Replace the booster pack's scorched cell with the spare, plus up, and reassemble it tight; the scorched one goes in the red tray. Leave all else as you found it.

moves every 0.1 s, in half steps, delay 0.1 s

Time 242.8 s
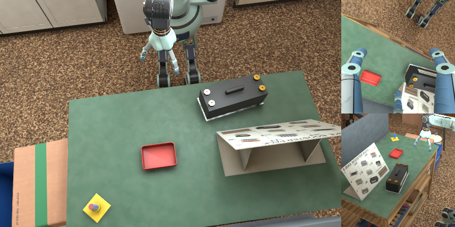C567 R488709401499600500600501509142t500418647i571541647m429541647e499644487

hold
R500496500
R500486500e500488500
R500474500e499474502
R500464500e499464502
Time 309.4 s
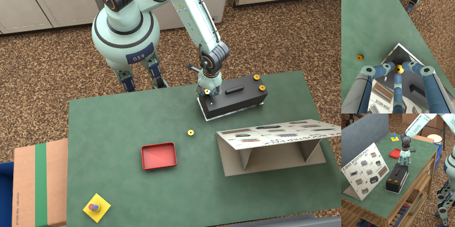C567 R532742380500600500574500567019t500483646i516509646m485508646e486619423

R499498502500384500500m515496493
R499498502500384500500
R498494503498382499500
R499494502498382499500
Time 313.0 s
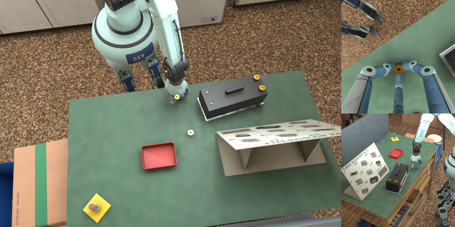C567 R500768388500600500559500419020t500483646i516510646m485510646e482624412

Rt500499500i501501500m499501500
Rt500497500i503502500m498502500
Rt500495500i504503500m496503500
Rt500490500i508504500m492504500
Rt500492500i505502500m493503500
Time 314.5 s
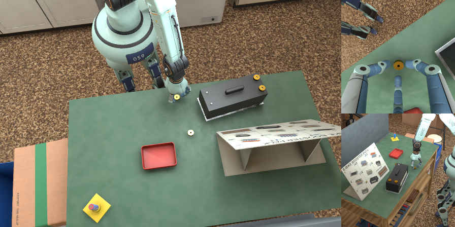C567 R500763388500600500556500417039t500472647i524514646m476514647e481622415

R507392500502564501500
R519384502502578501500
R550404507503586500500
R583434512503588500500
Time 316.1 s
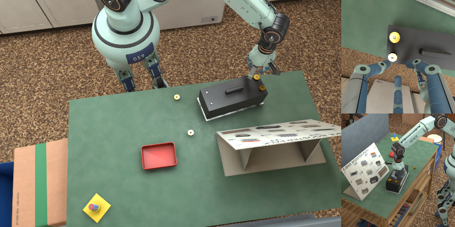C567 R582733398499600501401499512039t500472647i524514646m476514647e510634432

R512510501498512499500
hold
hold
hold
hold
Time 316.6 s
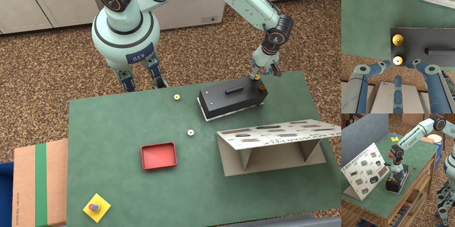C567 R584735398500600500402500520039t500472647i524514646m476514647e513637432

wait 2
R502510497
R502520494501502498500
R503528492
R503530492t500504500i497498500m503498500
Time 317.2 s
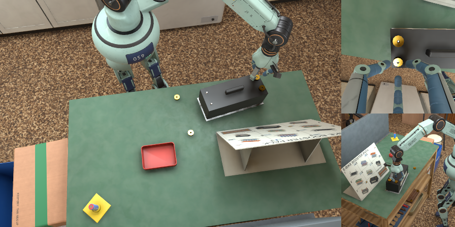C567 R585737397500600500402500520039t500472647i524514646m476514647e513638431

R501528496t500504499i496498499m504497499
R498522499t500503500i497499500m503498500
R500510500t500504499i496498499m505497499
R500502500t500499500i501501500m500501500
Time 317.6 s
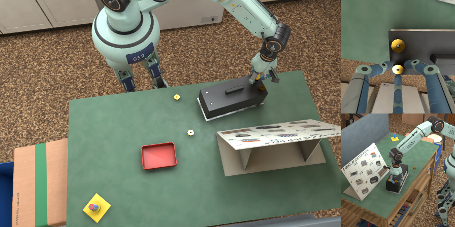C567 R585743396500600501402500520032t500476646i521512646m479512646e515642430

Rt500499500i500500501m499501500
Rt500504501i498498501m503498501
Rt500504501i497498501m503498501
Rt500505500i496497500m504498500
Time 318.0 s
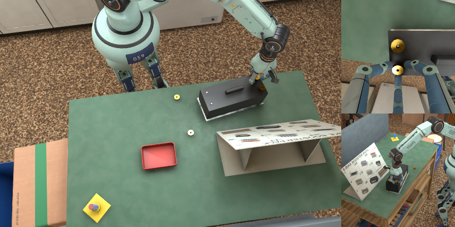C567 R585743396500600500402500520029t500478647i520511647m481511647e515641430

Rt500506500i495497500m505497500
Rt500501500i495497500m505497500
Ri495497500m501499500
Rt500505497i495497497m506497496
Rt500510495i490495494m511494493
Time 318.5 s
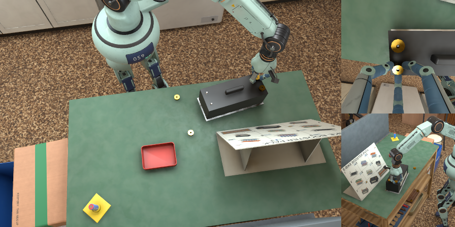C567 R585743396500600500402500520022t500480648i516509648m484509648e515641430

Rm511494494
hold
hold
R500500500500450500500i491494495
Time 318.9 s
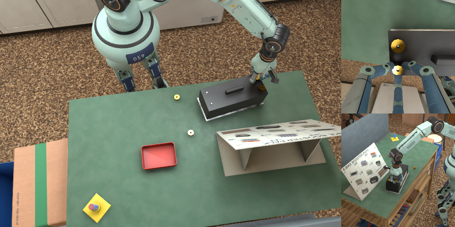C567 R585743396500600500402500520020t500482646i515509646m484509646e515641430

R500500500500400500500
R500498500498382499500
R500498500498382499500t500510496i490492494m512493494
R500500500500382500500t500511495i489491493m513492493
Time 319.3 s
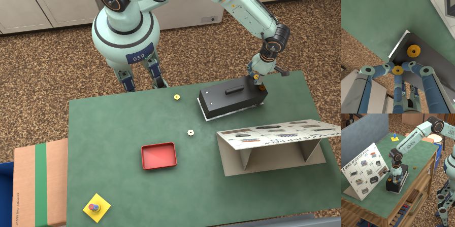C567 R585743396500600500418500442020t500482646i515509646m484509646e515642430

R500500500500382500500t500512495i488491493m514492493
R499498502500382500500
R499498502500384500500
R500498500500382500500
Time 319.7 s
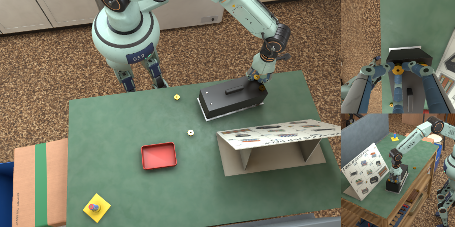C567 R585743396500600500483500401020t500482646i515509646m485509646e515642430

R500498500500382500500
R499500502500382500500
R499500502500382500500
R499498502500384500500
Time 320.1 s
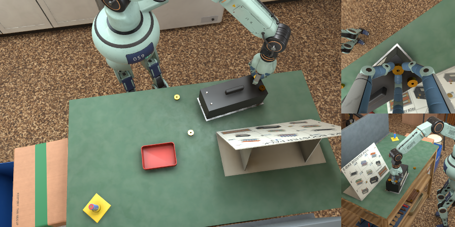C567 R585743396499600500575500433019t500482646i515509646m485509646e515642430

R499498502500384500500
R500498500500384500500
R498498499500382500500i488489492m514491492
R498498499500382500500
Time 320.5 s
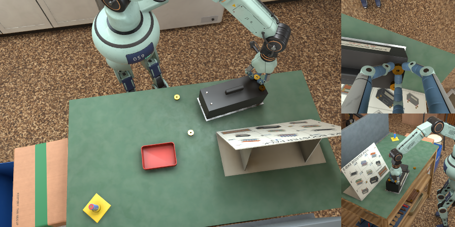C567 R585743396499600500600501505019t500482646i515509646m484509647e515642430

R500498500500382500500
R500498500500384500500
R498498499501384498500
R498498499500382497500
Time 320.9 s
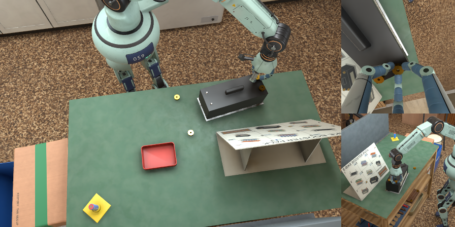C567 R585743396500600500549500587019t500482646i515509646m485509646e515642430

R498498499498384499500
R500498500498384499500
R500498500500382500500t500508497i491492495m510493495
R500498500500384500500t500503499i497497499m504498499
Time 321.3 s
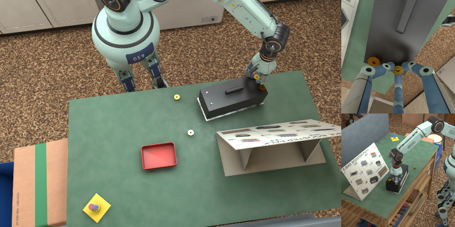C567 R585743397501600500473500596019t500482646i515509646m485509646e515641430

R500498500498400499500t500499500i501501500m499501500
R500500500498482499500t500497500i503502500m497502500
R500500500500570500500t500495499i504502499m496503499
R500500500502608501500
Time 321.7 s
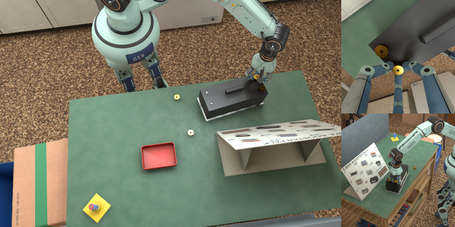C567 R585743397501600500448501586026t500479647i517511646m482511647e515641430

R500500500502616501500t500498500
R500500500500618500500i502501500m499500500
R500500500500618500500
R500500500502618501500i501500501
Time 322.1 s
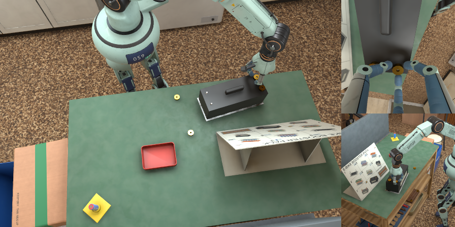C567 R585743397500600499534500594031t500477647i520512646m480512646e515641430

R500500500502618501500t500499500
R500500500500616500500
R500500500500616500500
R500500500502618501500
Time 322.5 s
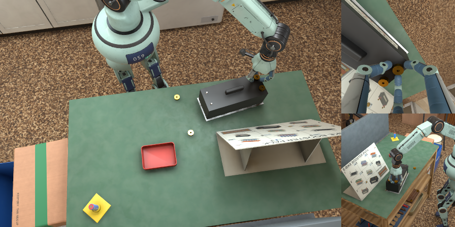C567 R585743397500600499590500543032t500476647i520512647m480512646e515641430

R500500500502618501500
R500500500500618500500
R500500500500616500500
R500500500502618501500
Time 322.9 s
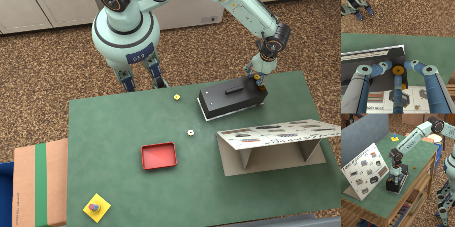C567 R585743397500600500589500455032t500476647i520512647m480512646e515641430

R500500500502616501500
R500500500500618500500
R500500500500618500500
R498500499500616500500
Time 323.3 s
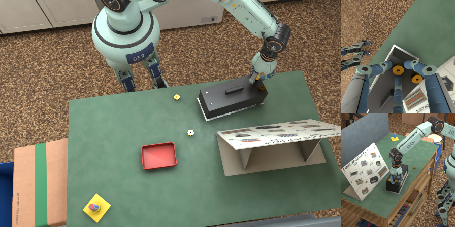C567 R585743397500600500520500402032t500476647i520512647m480512646e515642430

R498500499500616500500
R500500500500616500500
R500500500502618501500
R500500500502616501500
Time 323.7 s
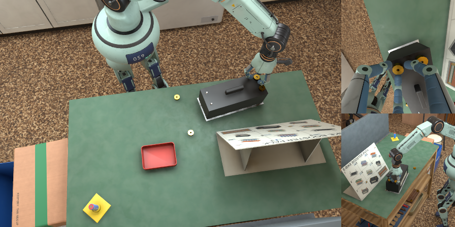C567 R585743396500600500436500423032t500476647i520512647m480512646e515641430

R500500500500616500500t500505500i495497500m504498501
R500500500500616500500
R500500500500608500500t500505500i495497500m504498500
R500500500500568500500t500505500i495497500m505497500
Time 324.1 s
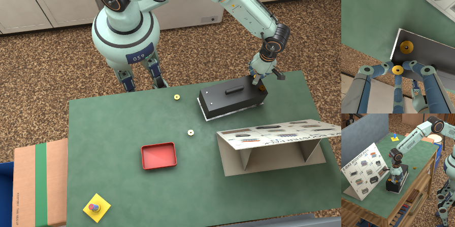C567 R585743396501600500401500510024t500480647i516509647m483510647e515641430

R502500501500522500500t500501500i495497500m503498500
Rt500503498i495498498m504497498
Rt500507496i490495494m509494495
R500500500500492500500t500509496i489494493m510493494
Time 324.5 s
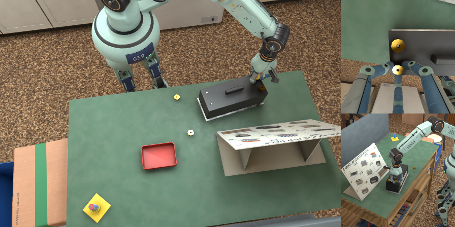C567 R585743396501600500402500520022t500480647i516509648m484510647e515641430

R500500500500450500500m509494495
R500498500500406500500
R500498500498386499500i489493494m511495494
R500498500498384499500t500509496i488492493m513494493
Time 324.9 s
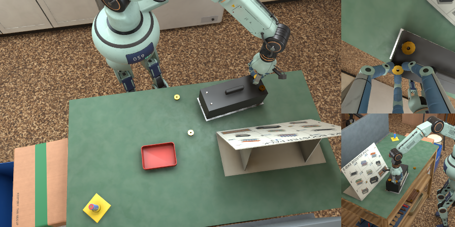C567 R585743396500600501404500472020t500481646i515509647m484509647e515642430

R500498500500382500500t500510496i487491493m514494493
R500498500500382500500t500511495i487491492
R500498500500384500500
R499498502500384500500i487490492
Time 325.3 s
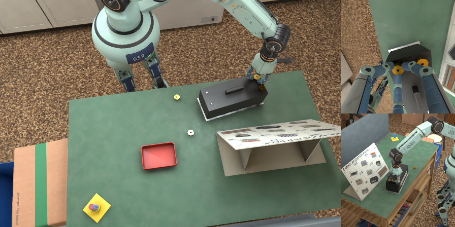C567 R585743396500600500462500407020t500482646i515509647m484509646e515642430

R499498502500384500500
R500498500500384500500
R499498502500384500500
R499498502500384500500
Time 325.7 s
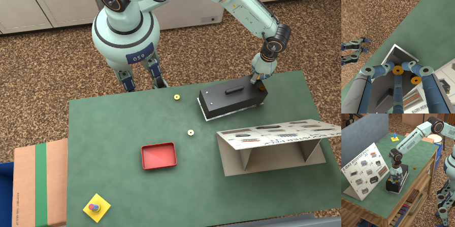C567 R585743396499600500558500419020t500482646i515509647m484509646e515642430

R499498502500384500500
R499498502500380500500
R499498502500382500500
R499498502500382500500
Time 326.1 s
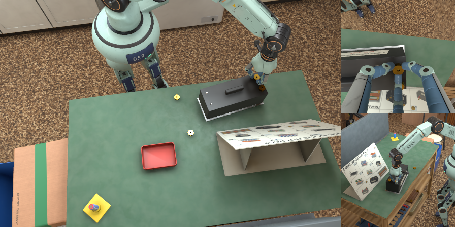C567 R585743396499600500600501494020t500482646i515509647m484509646e515642430

R499498502500382500500
R498498499500384500500
R498498499500384500500
R497498500500382500500t500510496m514494493
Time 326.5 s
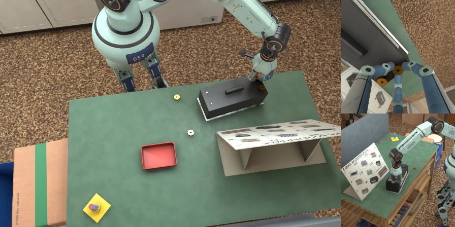C567 R585743396500600500575501566020t500482646i515509647m484509646e515642430

R497498500500382500500
R500498500500382497500
R500498500500382497500
R498498499500382500500t500507497i490492494m511495495
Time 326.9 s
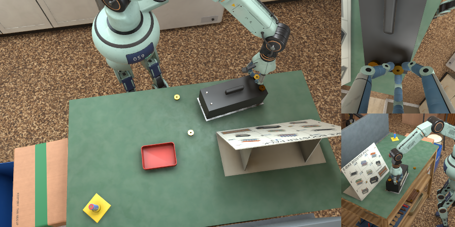C567 R585743397501600500495500600020t500482646i515509647m484509646e515641430

R500498500500382500500t500503499i496497498m504498498
R500498500498398499500t500499500i501501500m499500500
R498498499498484499500t500497500i503502500m497502500
R500498500500572500500t500495500i504502500m496503500
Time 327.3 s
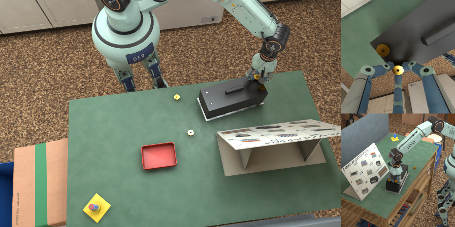C567 R585743396501600500429501570023t500481647i516510647m483510647e515641430

R500500500502610501500
R500500500502616501500t500498500i503501500m498501500
R500500500500616500500i502501500
R500500500500616500500
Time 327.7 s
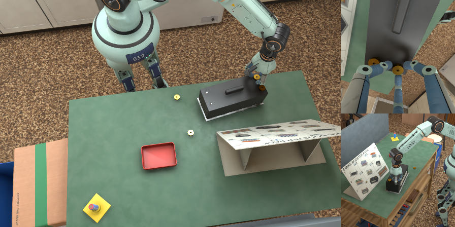C567 R585743396500600500513500599031t500476647i520512647m480512647e515641430

R500500500502616501500
R500500500502618501500
R500500500500618500500
R500500500500616500500
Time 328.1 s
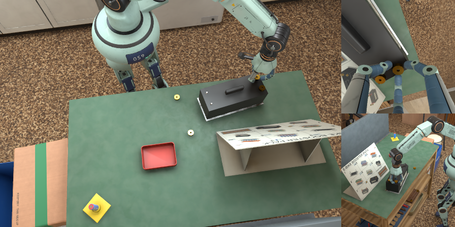C567 R585743396500600500579500561031t500476647i520512647m480512647e515641430

R500500500502618501500
R500500500502618501500
R500500500500616500500
R500500500500618500500
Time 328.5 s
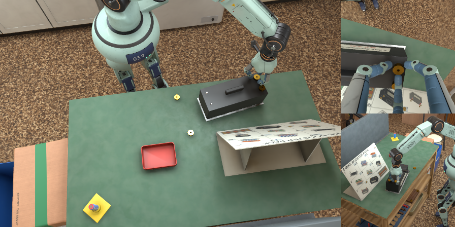C567 R585743396500600500594500466031t500476647i520512647m480512647e515641430

R500500500502618501500
R500500500502616501500
R500500500500618500500
R500500500500618500500
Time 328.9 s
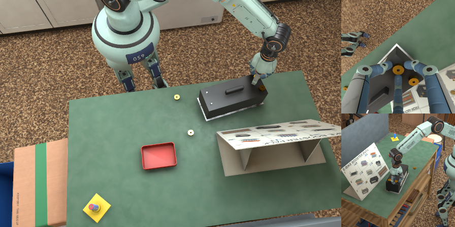C567 R585743396500600500531500405031t500476647i520512647m480512647e515641430

R500500500500616500500
R500500500500618500500
R500500500502620501500
R500500500502618501500
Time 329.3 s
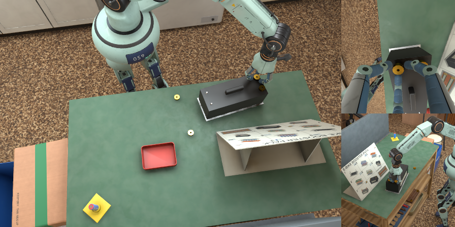C567 R585743397500600500456500410031t500476647i520512647m480512647e515641430

R500500500500618500500
R500500500500616500500t500505500i496497500m504497500
R500500500500616500500
R500500500500608500500t500505500i495497500m505497500
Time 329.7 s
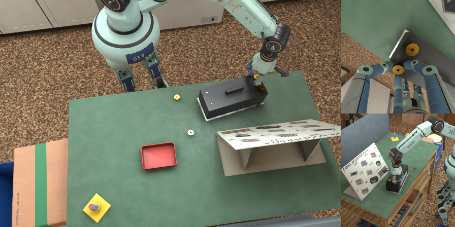C567 R585743396500600501402500479028t500479647i519511647m481511647e515641430

R500500500500568500500t500505500i495497500m505497500
Rt500501500i495497500m505497500
R500500500500504500500t500503498i496498498m503498498
Rt500507496i491495495m508495495
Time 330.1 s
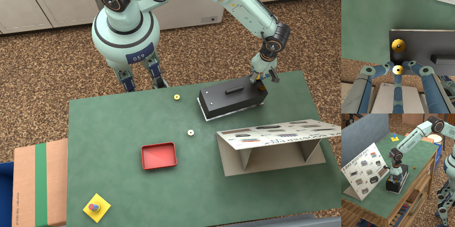C567 R585742397501600500402501520022t500480648i516509648m484509648e515641430

Rt500512494i486493492m513492492
R500500500500492500500t500512495i485493492m514492493
R498500499500450500500m513492493
R498498499500406500500m513493493
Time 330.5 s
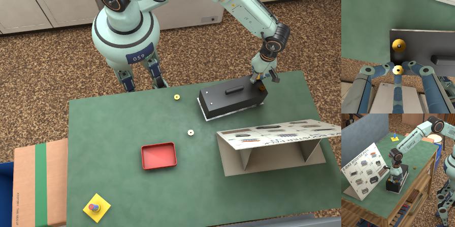C567 R585743397501600500401500513020t500482646i515509647m485508646e515641430

R500498500500386500500i487491492
R500498500498384499500m515495493
R500498500498382499500
R500498500500382500500
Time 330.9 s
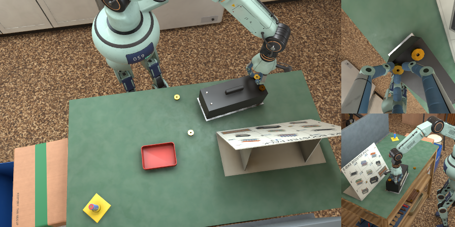C567 R585743396500600500425500434019t500482646i515509646m484507646e515641430

R500498500500382500500
R500498500500384500500
R500498500500384500500i488490492m515495492
R500498500500382500500
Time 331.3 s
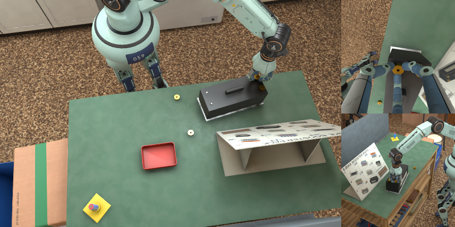C567 R585743396499600500505500400019t500482646i515509646m484507647e515642430

R500498500498382499500
R500498500501384498500
R500498500500380500500
R500498500500382500500
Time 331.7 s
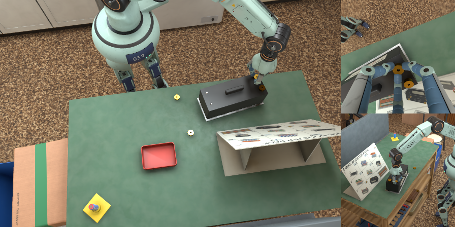C567 R585743396500600500581501442019t500482646i516509646m485508646e515642430

R499498502500382500500
R499498502498384499500
R499498502498384499500
R499498502500384500500i487490492m515495493
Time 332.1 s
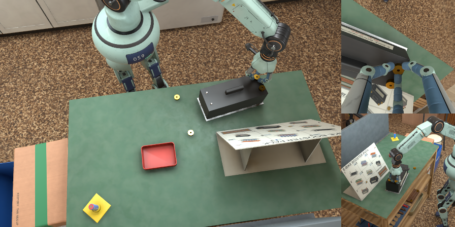C567 R585743396500600499593500538019t500482646i515509646m485508646e515641430

R500498500500382500500
R499498502500384500500
R499498502500384500500
R499498502500382500500
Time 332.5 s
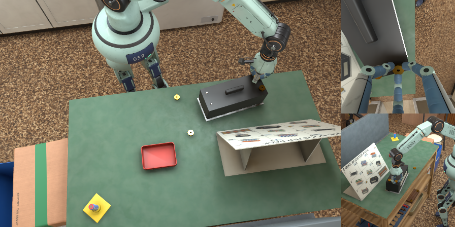C567 R585743396500600500539500592019t500482646i515509646m485509646e515641430

R499498502498382499500
R499498502498382499500t500508497i490492495m512496495
R497498500500382500500t500503499i497497499m504499499
R498498499500398500500t500499500i501501500m499501500
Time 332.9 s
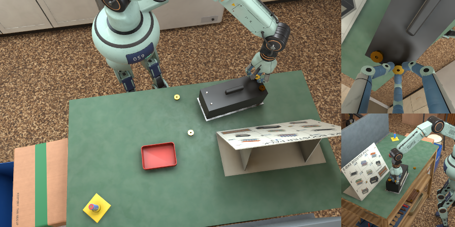C567 R585742397500600500443500582020t500482647i516509647m484508647e515641430

R498498499500482500500t500497500i503502500m497502500
R498500499500572500500t500496499i504502499m496503499
R500500500500608500500
R500500500500616500500t500498500i502501500
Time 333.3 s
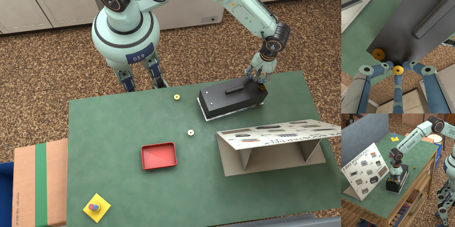C567 R585742396500600500458500591027t500478646i519511646m481510646e515641430

R500500500502616501500
R500500500502618501500t500499501i501501501m499501501
R500500500500620500500t500499500
R500500500500616500500
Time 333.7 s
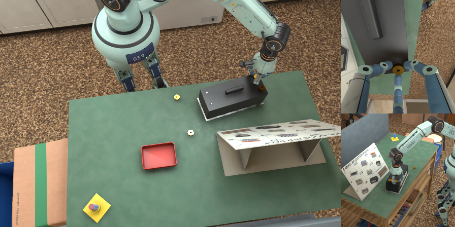C567 R585742396500600500545500589031t500477647i520512647m479512646e515641430

R500500500500616500500
R500500500502616501500
R502500501502616501500
R500500500500616500500
